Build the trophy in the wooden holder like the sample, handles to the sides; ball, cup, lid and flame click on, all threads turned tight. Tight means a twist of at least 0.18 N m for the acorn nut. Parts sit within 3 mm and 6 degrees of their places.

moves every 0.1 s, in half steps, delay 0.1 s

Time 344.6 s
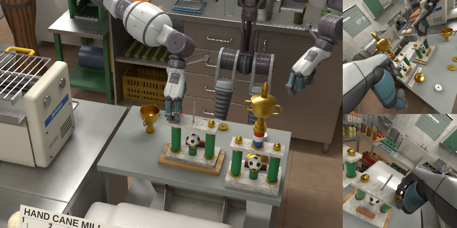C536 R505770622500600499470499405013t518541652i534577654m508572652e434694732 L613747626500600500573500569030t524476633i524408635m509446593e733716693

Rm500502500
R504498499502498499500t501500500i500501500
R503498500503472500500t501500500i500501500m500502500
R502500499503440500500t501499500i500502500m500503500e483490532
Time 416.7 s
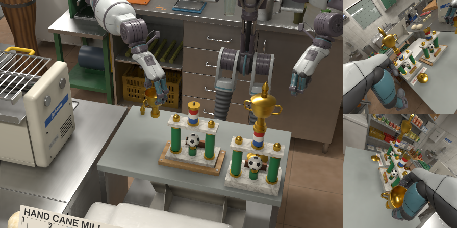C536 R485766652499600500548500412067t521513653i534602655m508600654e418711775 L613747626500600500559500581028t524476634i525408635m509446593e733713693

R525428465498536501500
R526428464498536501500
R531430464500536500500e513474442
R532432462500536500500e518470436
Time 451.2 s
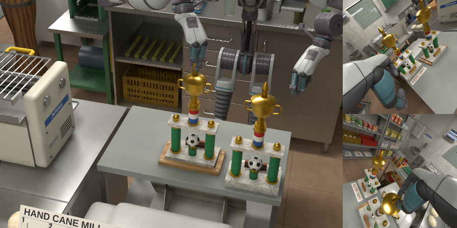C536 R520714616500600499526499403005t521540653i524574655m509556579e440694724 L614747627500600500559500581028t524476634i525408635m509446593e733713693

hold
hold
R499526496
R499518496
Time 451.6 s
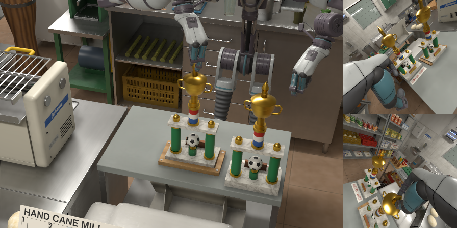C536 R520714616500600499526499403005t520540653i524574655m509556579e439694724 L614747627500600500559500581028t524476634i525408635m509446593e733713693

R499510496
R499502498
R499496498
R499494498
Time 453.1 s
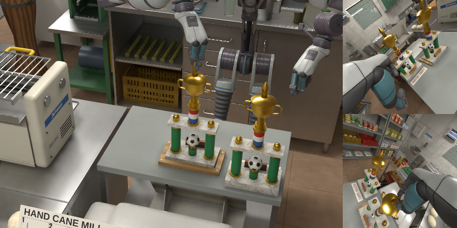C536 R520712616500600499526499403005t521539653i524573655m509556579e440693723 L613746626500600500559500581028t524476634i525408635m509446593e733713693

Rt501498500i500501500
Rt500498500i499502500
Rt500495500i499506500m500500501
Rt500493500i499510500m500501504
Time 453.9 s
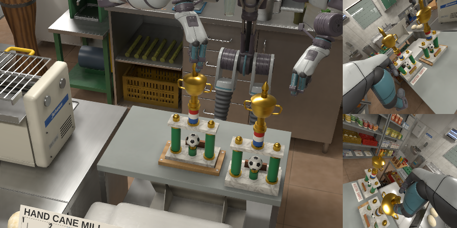C536 R520712616500600500526500403026t521526653i522590655m509555588e440693723 L613747626500600500559500581028t524476634i525408635m509446593e733713693

Rt500489500i499511500m500500504
Rt500492500i500508500
hold
Ri500502500
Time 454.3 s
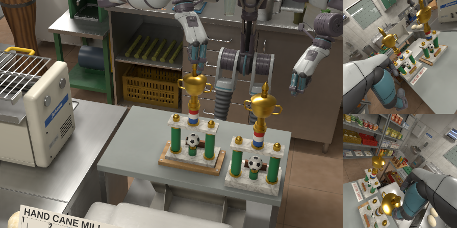C536 R520712616500600500526500403044t521514653i521602655m509555593e440693723 L613747626500600500559500581028t524476634i525408635m509446593e733713693

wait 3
R500500500
hold
R500498500
R500490500
R500476500e503482498
R500466500e504476499
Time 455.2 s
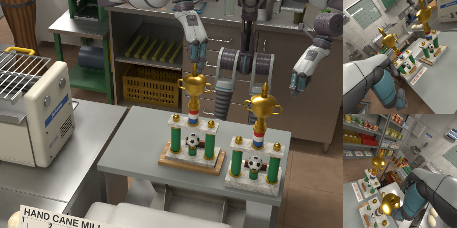C536 R520712616500600500526500403046t521512653i521603655m509555593e440693723 L613747626500600500559500581028t524476634i525408635m509446593e733713693

R498458501
R488454504
R470456509
R447454515
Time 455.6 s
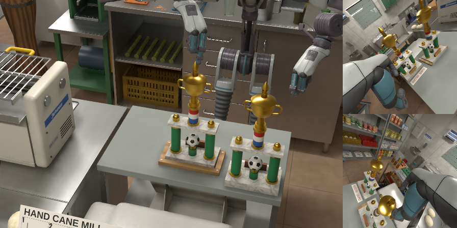C536 R518702616499600500526500403046t521512653i521603655m509555593e441688723 L614747626500600500559500581028t524476634i525408635m509446593e733712693

R429450521
R423454523
R432460521e480484534
R447468515
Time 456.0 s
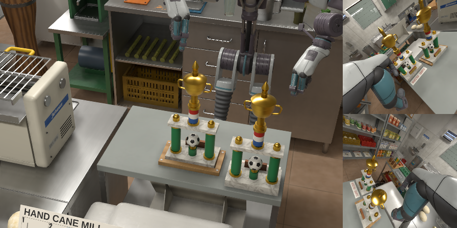C536 R504692621500600500526500403046t521512653i521603655m509555593e437686729 L613747626500600500559500581028t524476634i525408635m509446593e733713693

R461476511
R477486506
R491494501
hold
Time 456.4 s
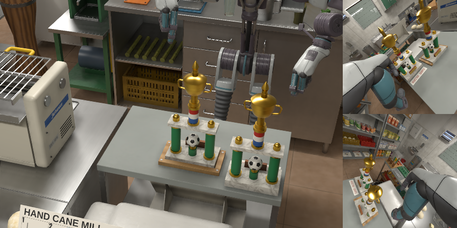C536 R496687623500600500526500403046t521512653i521603655m509555593e434684734 L614747626500600500559500581028t524476634i525408635m509446593e733713693

hold
R500500500
hold
hold
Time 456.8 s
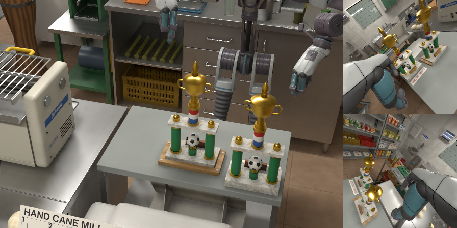C536 R496687623500600500526500403046t521512653i521603655m509555593e434684734 L613747626500600500559500581028t524476634i525408635m509446593e733713693

hold
hold
hold
hold
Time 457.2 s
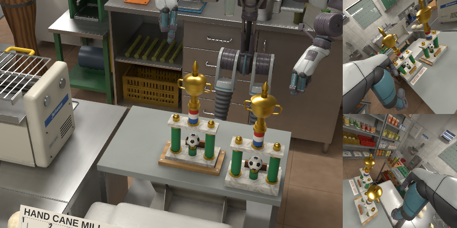C536 R496687623500600500526500403046t521512653i521603655m509555593e434684734 L613747626500600500559500581028t524476634i525408635m509446593e733713693

done
